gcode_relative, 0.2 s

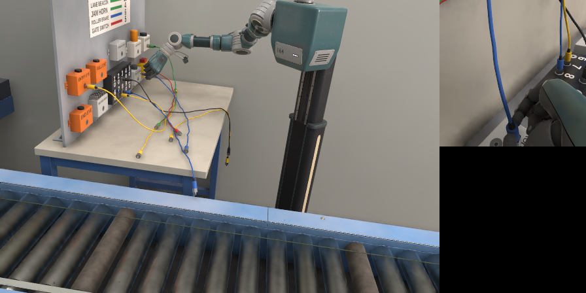R 300 -713 943, 40 -66 -64, 59 72 -37, 3, tips 18 33 107, 18 58 109, 7 45 63, -10 43 55, -22 42 51. Base. Camera 1139 989 1486, -56 -71 -43, -81 58 9

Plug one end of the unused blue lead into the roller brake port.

G91 G1 X0.3 Y-0.5 Z0.5 A0.0 B0.0 C0.0 S0.0
